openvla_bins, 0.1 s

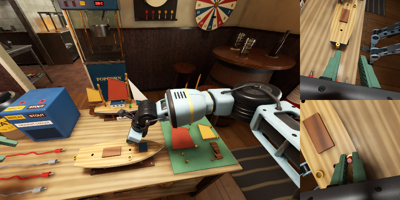R -96 184 504, -41 67 61, 13 -62 77, 11. L -424 148 314, 70 49 52, 14 63 -77, 34. Base. Head -8 39. Camera 584, 0 -77 -63

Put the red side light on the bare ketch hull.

128 129 129 128 128 128 20 128 128 128 128 128 128 79 128 128 128 128 128
